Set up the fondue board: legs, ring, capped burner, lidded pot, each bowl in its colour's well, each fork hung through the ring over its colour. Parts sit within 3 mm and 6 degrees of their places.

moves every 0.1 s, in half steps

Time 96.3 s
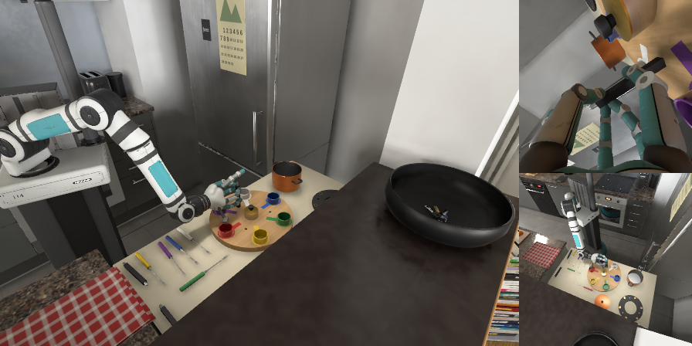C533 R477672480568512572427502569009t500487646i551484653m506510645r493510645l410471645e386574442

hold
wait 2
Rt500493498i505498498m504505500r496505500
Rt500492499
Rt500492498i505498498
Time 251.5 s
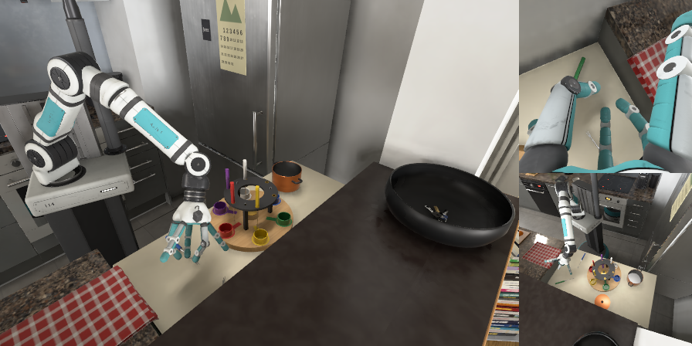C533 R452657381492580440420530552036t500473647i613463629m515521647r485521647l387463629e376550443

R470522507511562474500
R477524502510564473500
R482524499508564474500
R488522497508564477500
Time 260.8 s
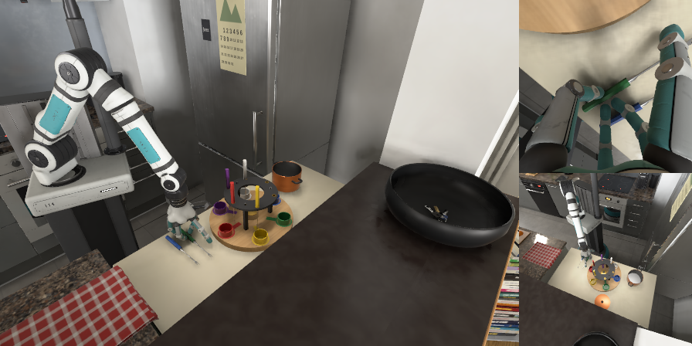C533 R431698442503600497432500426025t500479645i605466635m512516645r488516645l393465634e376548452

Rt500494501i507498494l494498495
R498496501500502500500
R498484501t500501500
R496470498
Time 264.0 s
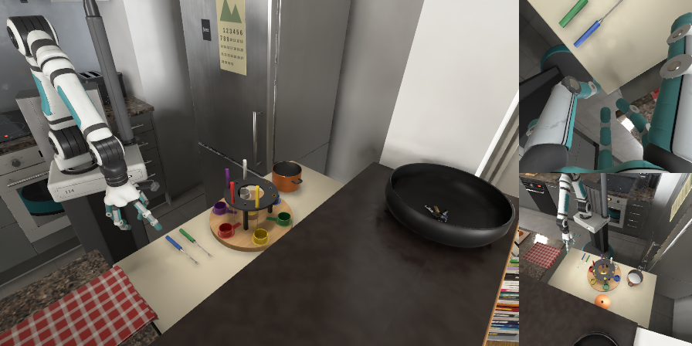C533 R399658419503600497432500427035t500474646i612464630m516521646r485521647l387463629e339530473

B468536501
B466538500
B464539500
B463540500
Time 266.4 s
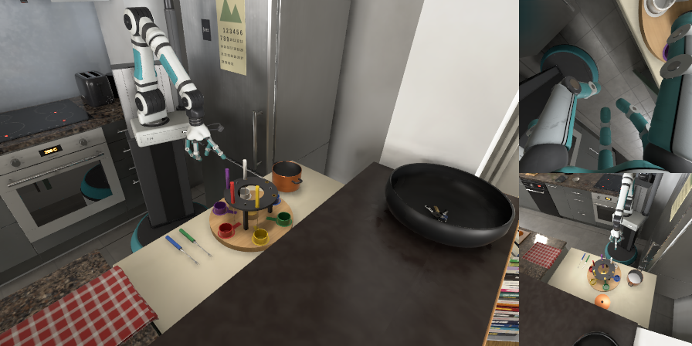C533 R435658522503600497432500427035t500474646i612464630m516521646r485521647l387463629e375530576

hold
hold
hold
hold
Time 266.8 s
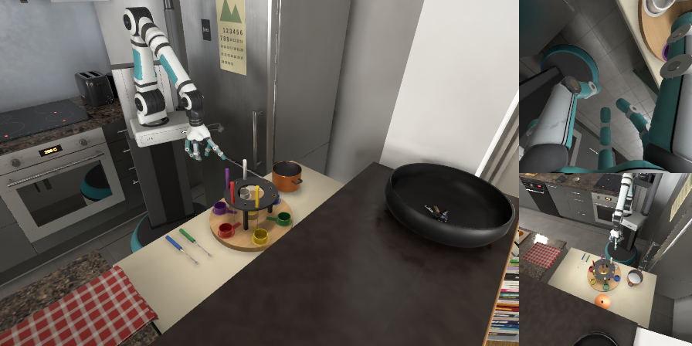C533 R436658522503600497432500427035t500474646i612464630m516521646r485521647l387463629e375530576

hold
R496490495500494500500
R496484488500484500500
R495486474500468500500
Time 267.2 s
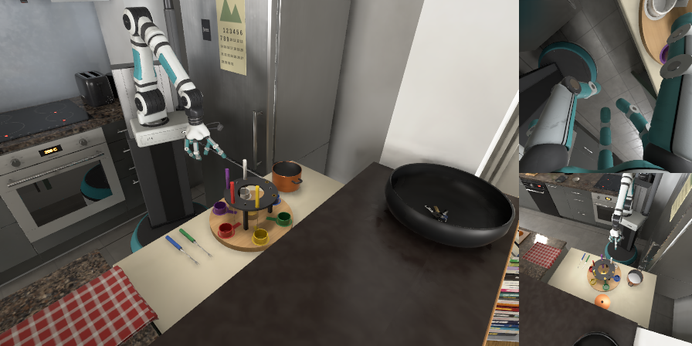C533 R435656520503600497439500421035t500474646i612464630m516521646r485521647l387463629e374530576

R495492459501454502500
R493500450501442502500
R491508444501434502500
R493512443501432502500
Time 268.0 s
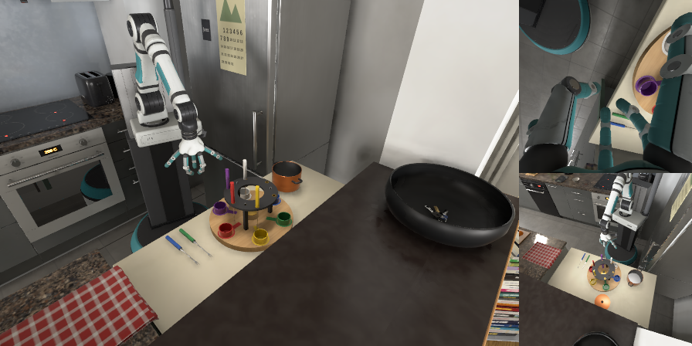C533 R433661496501600501532500405035t500474646i612464630m516521646r485521647l387463629e383535561

R492522446498432501500
R492522446498432501500
R491522444498432501500
R491524444497434502500
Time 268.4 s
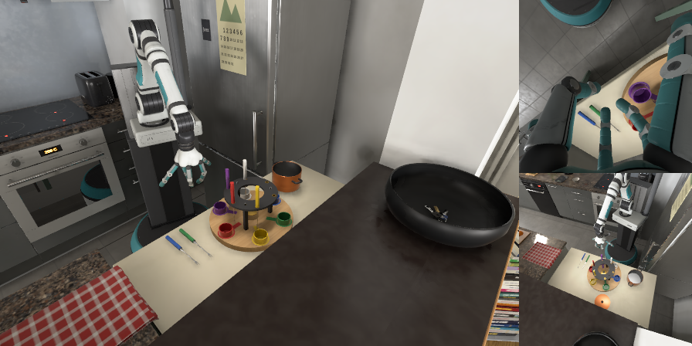C533 R432666483500600500575501434035t500474646i612464630m516521646r485521647l387463629e387539551

R492524446496434501500
R492526446497432500500
R491526444497432500500
R491528444497432500500
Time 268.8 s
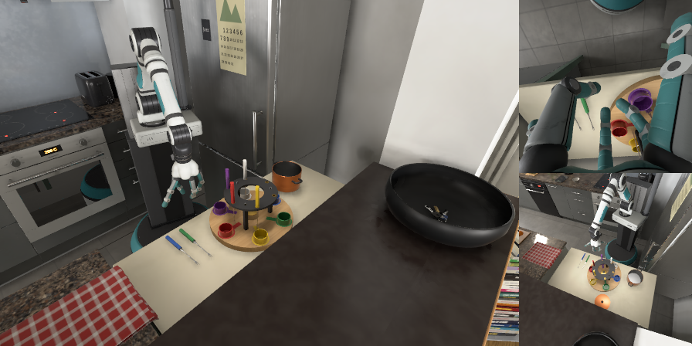C533 R430672471500600498598500480035t500474646i612464630m516521646r485521647l387463629e390545541

R492530446497432500500
R492532446497432500500
R491532444497432500500
R491536444496432498500
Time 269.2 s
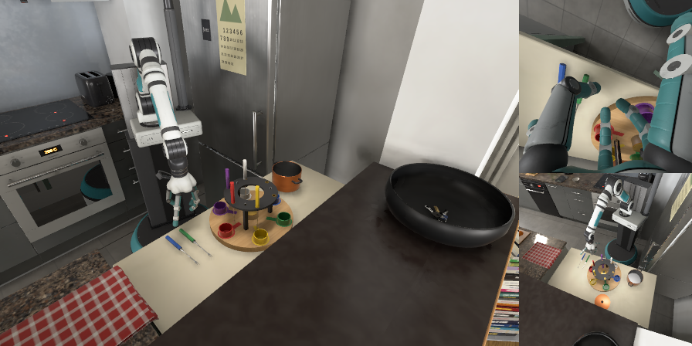C533 R429680458501600497595500532035t500474646i612464630m516521646r485521647l387463629e392552532

R492538446496434498500
R493542450496440498500
R494542458497446500500
R494536472499462498500
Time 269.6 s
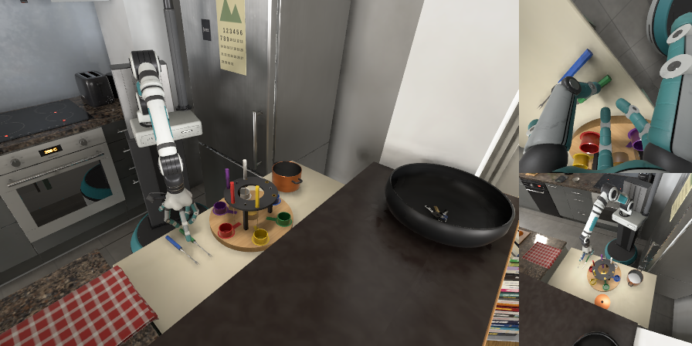C533 R428690448503600497572500569035t500474646i612464630m516521646r485521647l387463629e393561522

R495526486499480498500
R496512495
hold
R498498501
hold
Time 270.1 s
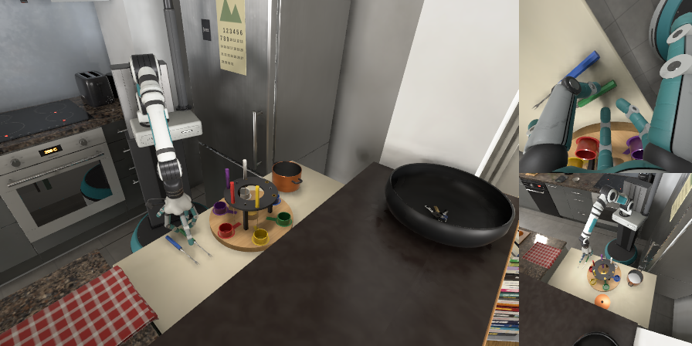C533 R428692446504600497568500573035t500474646i612464630m516521646r485521647l387463629e393564520

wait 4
R501500502
hold
R498498501
hold
hold
R497510502t500503500m498498500r502497500
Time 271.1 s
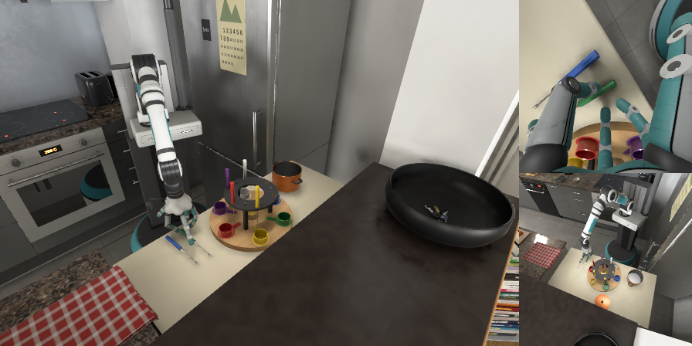C533 R428693447504600497568500573035t500474646i612464630m516521646r485521647l387463629e394564520

R495520506t500505500m497497500r503496500
R495526506t500505500m497497500r503496500
R497524502t500505500m497496500r503496500
R498518501t500505500m497496500r503496500
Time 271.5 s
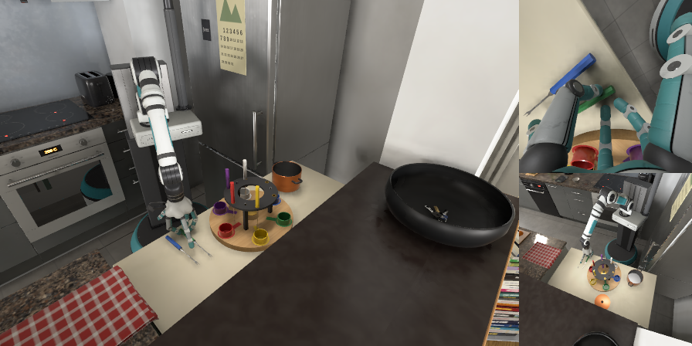C533 R427698447504600497568500573026t500480647i612464630m513518646r488517647l387463629e394567518

R498508501t500505500m497496500r503496500
R498502501t500505500m497496500r503496500
Rt500505500m497496500r503495500
Rt500505500m497496500r503495500
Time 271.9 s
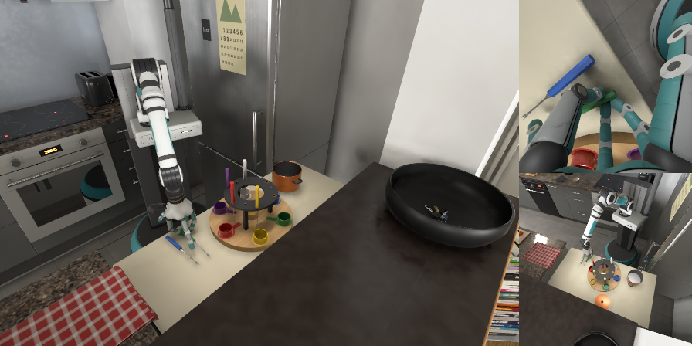C533 R427699447504600497568500573015t500486647i612464630m509513647r491513647l387463629e394567518

Rt500501500m500499500r501499499
Rt500509494i498500502m495493495r505492494l502501502
Rt500518488i494502505m491487490r510486489l506502505
R498496501t500524483m488483487r513482486
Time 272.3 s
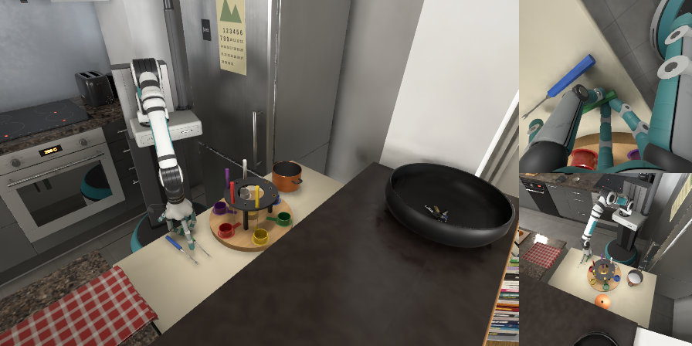C533 R427699447504600497568500573010t500487646i610464631m507512646r493511646l389464631e394567518

R498488501i494502505r511482487l506502505
R498472501i494502505m491484488l506502505
R498460501i494502505m491484489l506502505
R498472501i494502504l506502504
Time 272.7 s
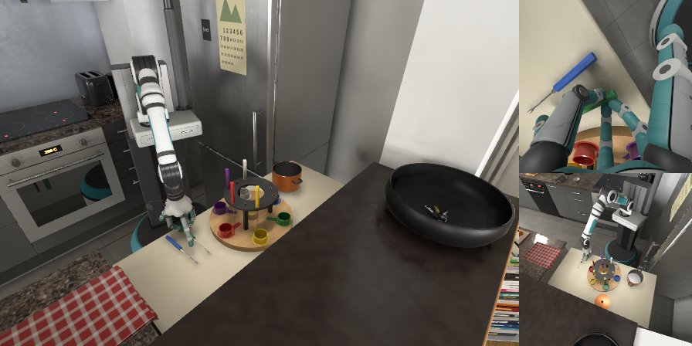C533 R427694447504600497568500573009t500488646i603467638m507511645r494511646l396467637e394565520

R497490502i494502504m492484489r509482487l506502504
Rl507502504
Ri495502503l507502504
R498498501l506502504
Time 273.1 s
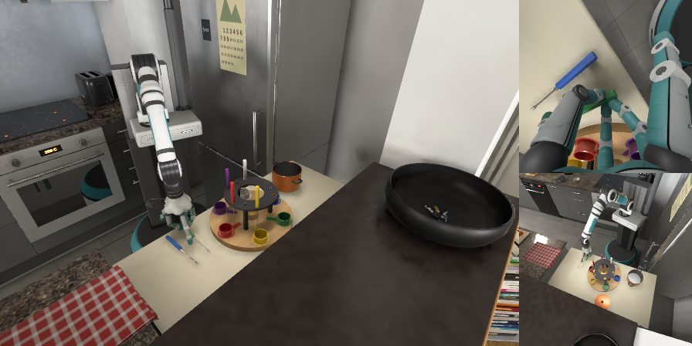C533 R427693447504600497568500573009t500488646i597469642m507511645r494511646l404469642e393564520

Ri497501502r508482487l506502503
Ri497501501l504501502
hold
R498496501
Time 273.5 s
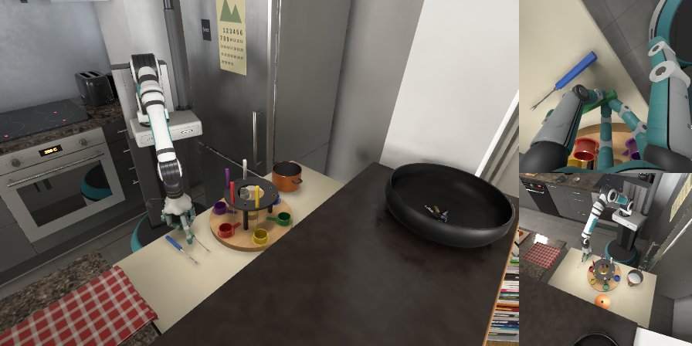C533 R427693447504600497568500573009t500488646i592470644m507511645r494511646l410471645e393564520

R498484501499500498500i497501501m493483489r507481488l501500500
R498466501496500498500
R501438502492496499500
R505412504489492498500
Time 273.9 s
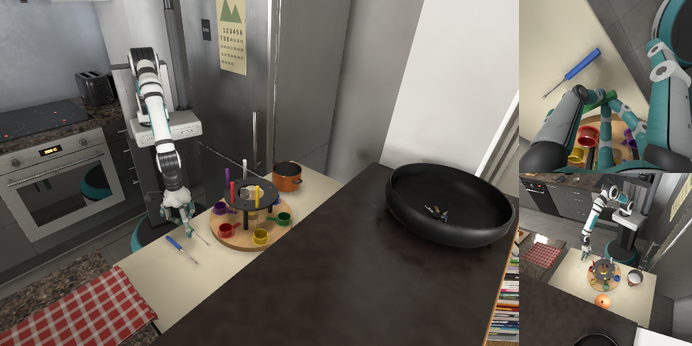C533 R428683447505600492567502574009t500488646i590471645m507511645r493510646l411471645e392559524

R512394506486488501500
R520386507482482503500
R532384509482472506500
R540386510481466511500
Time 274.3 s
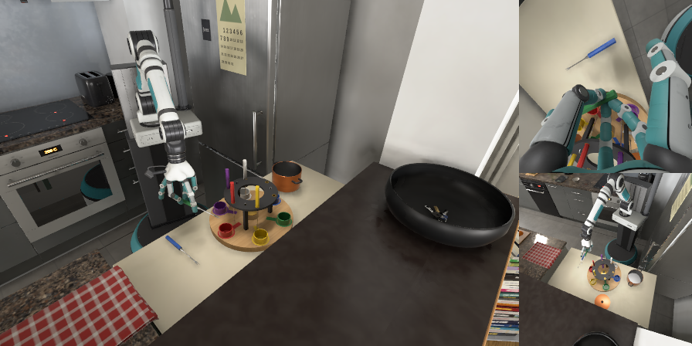C533 R434658449504598480553515584009t500488646i590471645m507511645r493510646l411471645e389547537

R550392510479458518500m494483489r506481488
R558398514478452524500
R565406517477450529500
R572416517475448533500
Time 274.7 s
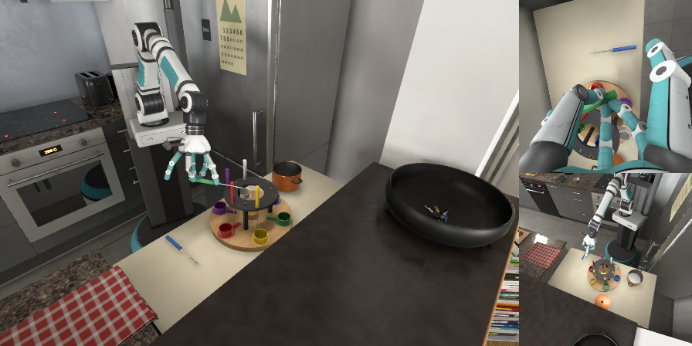C533 R447636451495593463514538592009t500488646i590471645m507511645r493510646l411471645e391541549

R575428517475448536500
R575438517476450538500
R576448519475454541500m495482489r506480487
R576454519474456542500
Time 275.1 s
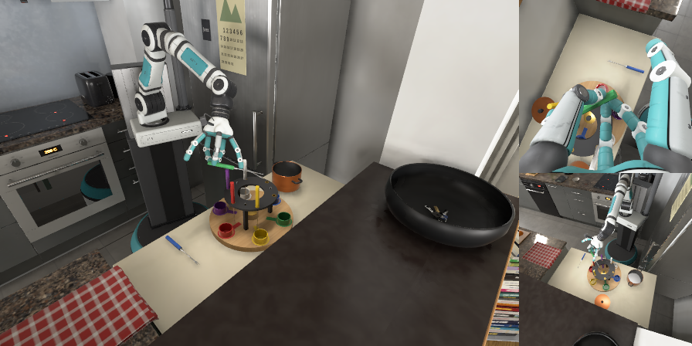C533 R465623454486581442467551579009t500488646i590471645m507511645r493510646l411471645e398542554

R577462517473456545500
R577468517472458546500
R579474519472462546500r505480488
R580478521470464547500
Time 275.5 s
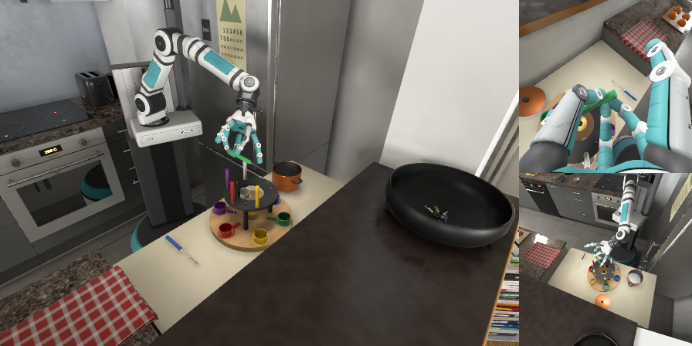C533 R483616458482560422428546552009t500488646i590471645m507511645r493510646l411471645e409546557

R580486521467466549500
R581492519464468549500
R581498519464470549500t500523483m496482490
R580504518463472547500
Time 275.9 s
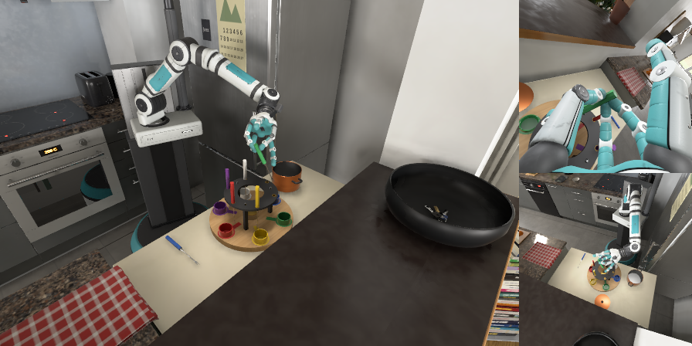C533 R502614462485530406405523523009t500487646i590471645m507510645r493510646l411471645e422556558

R575514517463476545500
R565522514467480539500
R542526509477486527500r504480489
R519524506489494516500
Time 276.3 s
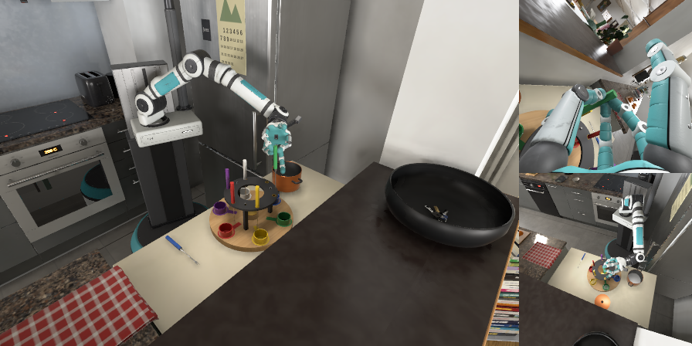C533 R515619464492508401400501508009t500487646i590471645m507510645r493510646l411471645e433568559

R503512500495498506500
hold
hold
hold
Rt500524483m497483490r503480488
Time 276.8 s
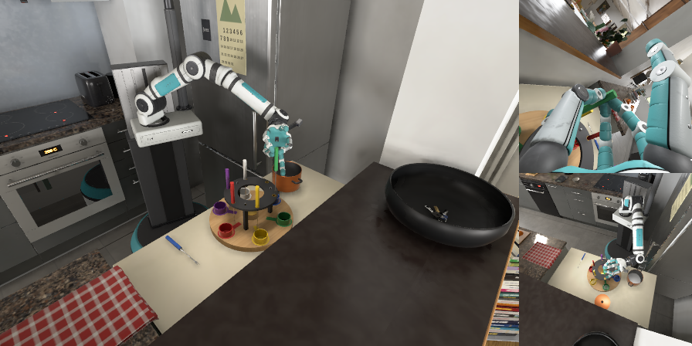C533 R515620464493506400400499507009t500487646i590471645m507510645r493510646l411471645e435570558

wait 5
R496496501
Rm498483490
hold
hold
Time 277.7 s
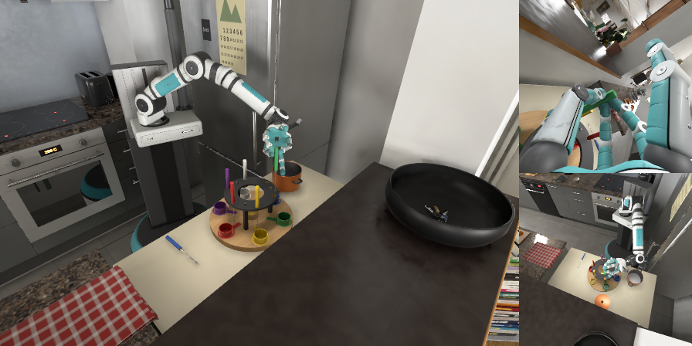C533 R515620464493506400400499507009t500487646i590471645m507510645r493510646l411471645e434569558

Rl490497494
Rl488496493
Rl488496493
Rl489497492
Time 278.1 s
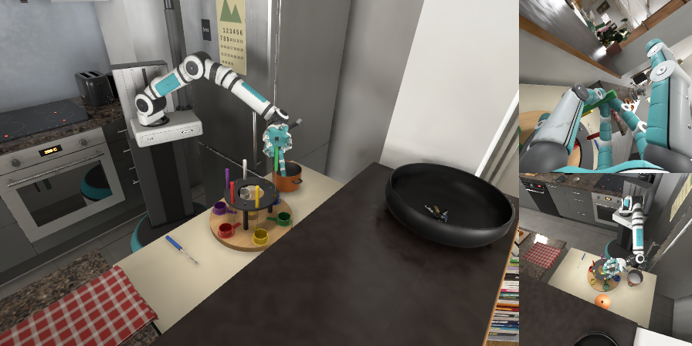C533 R515620464493506400400499507009t500487646i590471645m507510645r493510646l399467638e434569558

Rl491497493
Rl492498493
Rl494498495
hold
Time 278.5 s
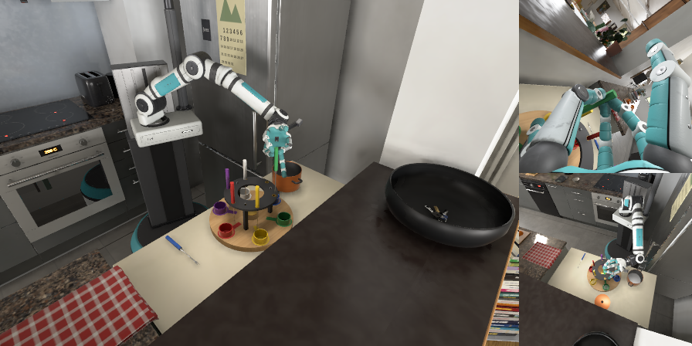C533 R515620464493506400400499507009t500487646i590471645m507510645r493510646l389464630e434569558

hold
R494498502
R491502502
R491502502
hold
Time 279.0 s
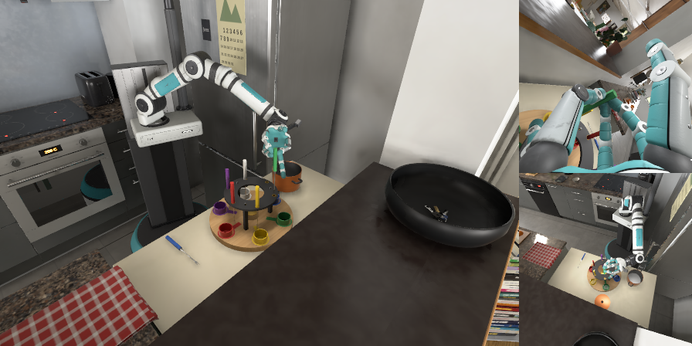C533 R514621464493506400400499507009t500487646i590471645m507510645r493510646l389464630e434569558

R496502501
R496506501
R498508501
R498504501
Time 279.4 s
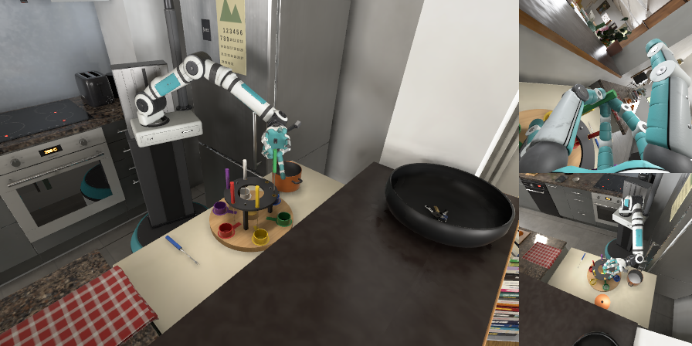C533 R514622464493506400400499507009t500487646i590471645m507510645r493510646l389464630e435570558

hold
R496498501
hold
hold
R497504502
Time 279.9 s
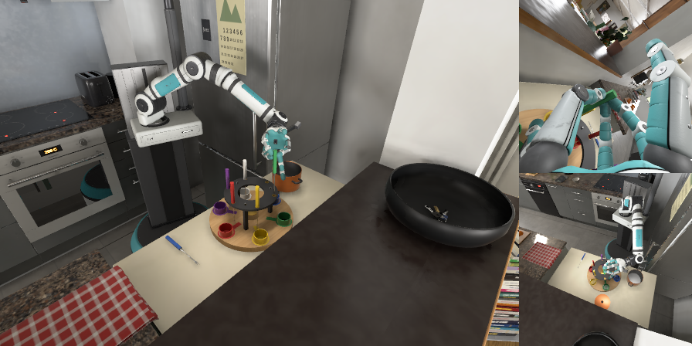C533 R514623464493506400400499507009t500487646i590471645m507510645r493510646l389464630e435570558

R498514501
R500520500501500502500
R499528498502500503500
R499548498
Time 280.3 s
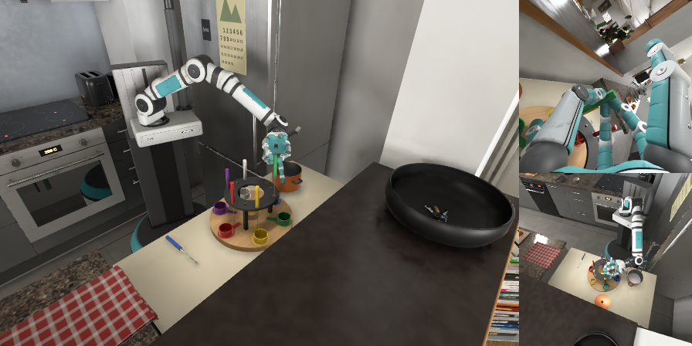C533 R515629464492507401400498507009t500487646i590471645m507510645r493510646l389464630e436572558

R497568500
R497580502
R497576502
R497554502
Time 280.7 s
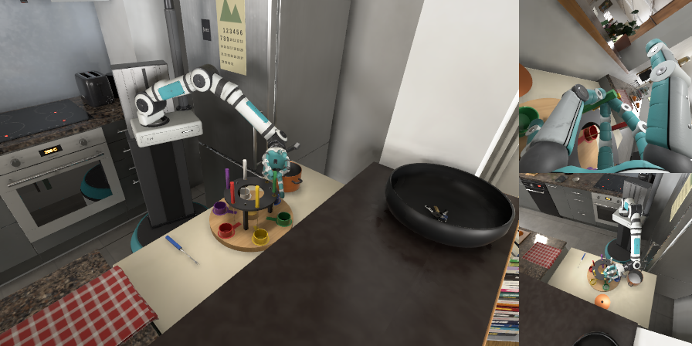C533 R515646464492507401400498507009t500487646i590471645m507510645r493510646l389464630e441582556

R496532501
R496514501
hold
hold
Rt500494498m504505500r496505500
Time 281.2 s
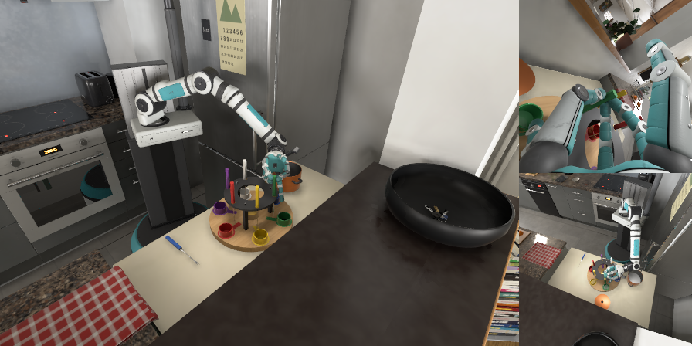C533 R515649464492507401400498507009t500487646i590471645m507510645r493510646l389464630e442584555

Rt500492499
Rt500492498
Rt500491499m503505500r496505500
Rt500490501m504505500r497505500
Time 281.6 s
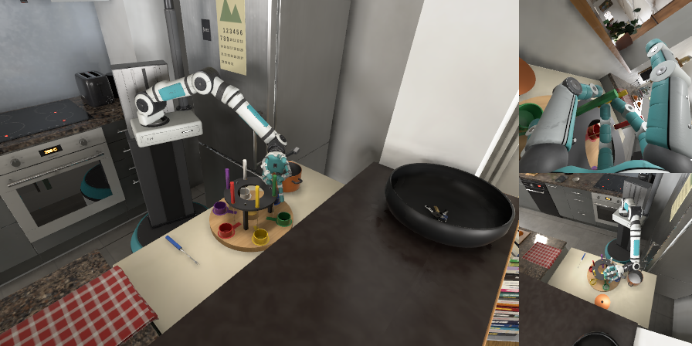C533 R515649464492507401400498507023t500478644i590471645m511515645r489514645l389464630e442584555

Rt500493502m505507501r496506500
Rt500497502m504505502r496506501
Rr497504501
Rt500500501
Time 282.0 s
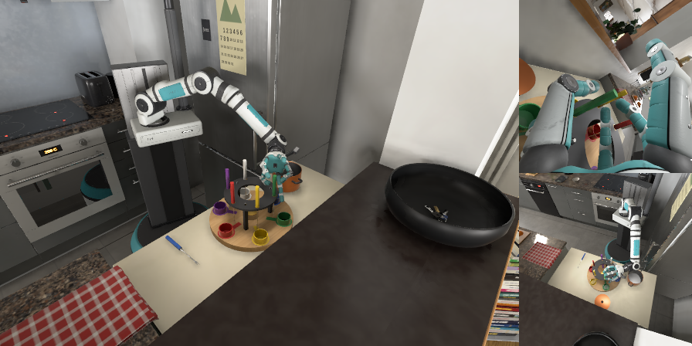C533 R515649464492507401400498507038t500471646i590471645m515521646r485521646l389464630e442584555

hold
hold
hold
hold
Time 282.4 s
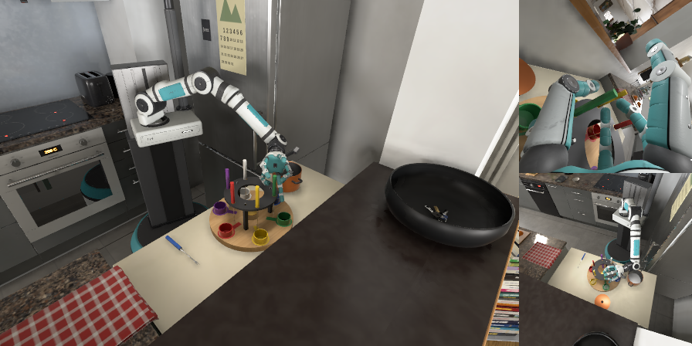C533 R515649464492507401400498507038t500471647i590471645m516521646r485521646l389464630e442584555

hold
R498496501
R498486501
R496474501
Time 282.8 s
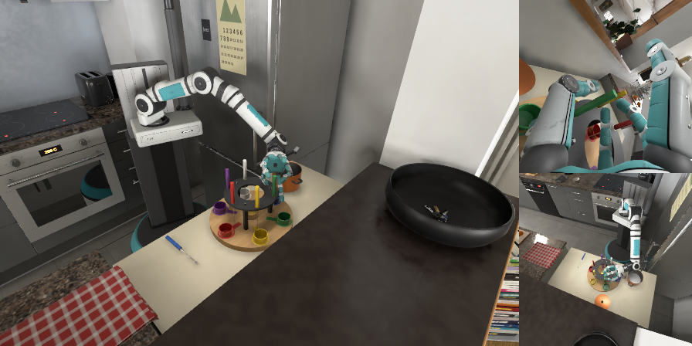C533 R515648464492507401400498507038t500471647i590471645m516521646r485521646l389464630e442584555

R496458501
R497448500
R498452501
R496468501
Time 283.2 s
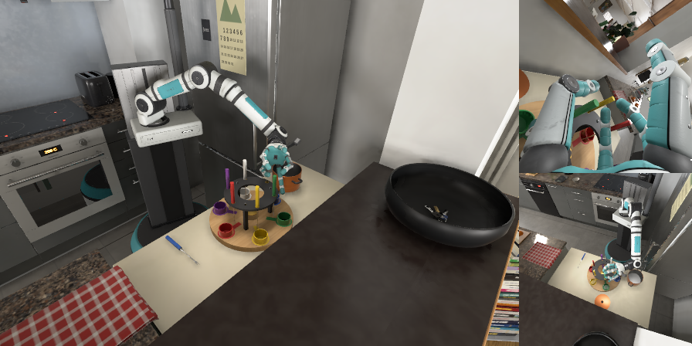C533 R515639464493507401400498507038t500471647i590471645m516521646r485521646l389464630e439578556

R496484501
hold
R498498501
hold
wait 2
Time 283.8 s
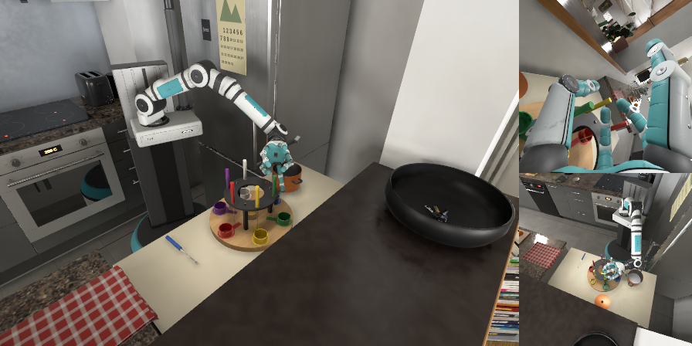C533 R515637464492507401400498507038t500471647i590471645m516521646r485521646l389464630e439577557

R492484499502500496500t500501500i523492484l498499499
R485470496507500492500t500504498i522493486m498497499r502498499l499500500
R463462490523500483500t500501500i519494487m499500500r500500501l499500500
R438464484537500473500t500502499m499499499r501499499l501500501
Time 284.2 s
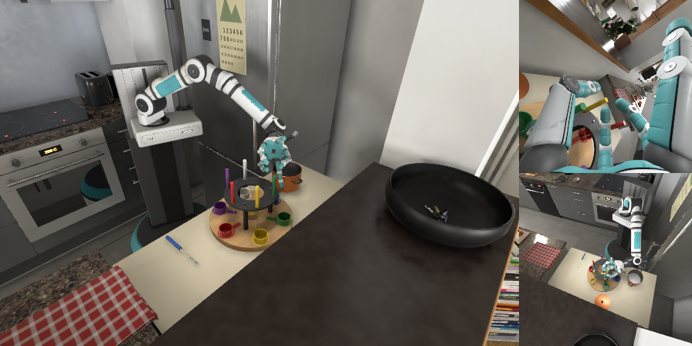C533 R511633463493516401400504507035t500473646i611464631m515520646r485521646l387463629e434570557

R420472479546504461500t500506498i499500501m497496498r503495498l503501503
R411488476551510455500t500500501i500500499m501501501r500500501l500500499
R409498475549516452500t500500501m500500501r500499500l500500499
R407506474545522450500t500497501i502499498m502503501r498503501l498499498
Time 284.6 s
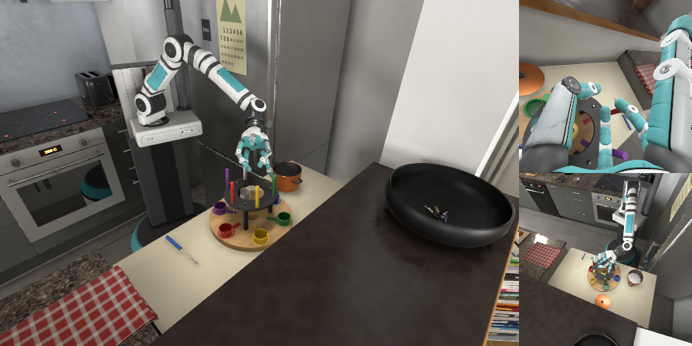C533 R493631458498550414407532520033t500475646i610464632m514520646r486519646l390464632e415551556

R404514474540530450500i502499498l498499498
R403520472537538453500
R405526473534544455500i502499497l498500498
R405530473532548459500i503499497
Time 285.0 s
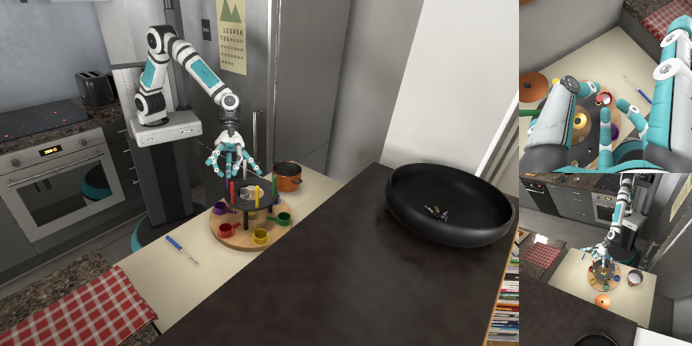C533 R472636452501573431434552554036t500474646i610464632m515521646r485521646l388463630e402544553

R404534474530552463500l499500499
R405538473529554466500
R407544474527558470500
R409550475527558473500
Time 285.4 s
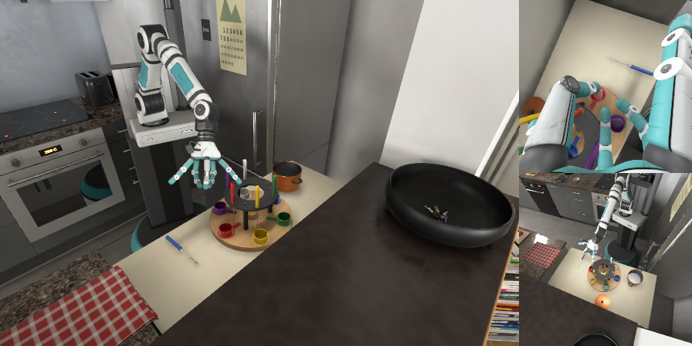C533 R452645447497586450478549585037t500474646i611464631m515521646r485521646l387464629e395543548

R412556475528558474500
R412560475529560476500
R413568477531560477500
R418578476531558477500
